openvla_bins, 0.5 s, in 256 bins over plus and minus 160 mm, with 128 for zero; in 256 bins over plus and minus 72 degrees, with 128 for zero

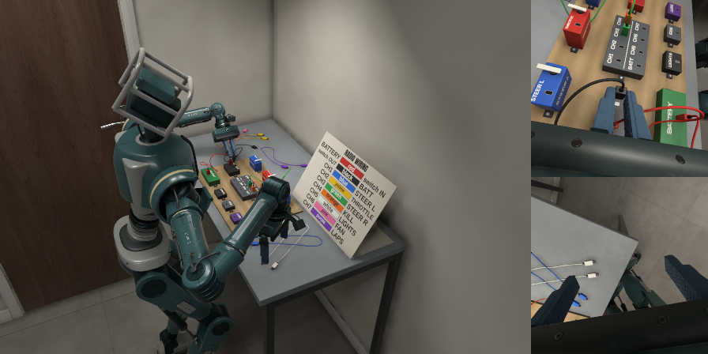R 28 204 1291, 0 82 57, -48 50 -72, 110. L -143 -99 1914, 32 93 -16, -89 25 -38, 13. Base. Camera 1109, -1 -82 -57

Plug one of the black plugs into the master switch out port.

128 128 128 128 128 128 255 129 141 133 129 130 128 0 128 128 128
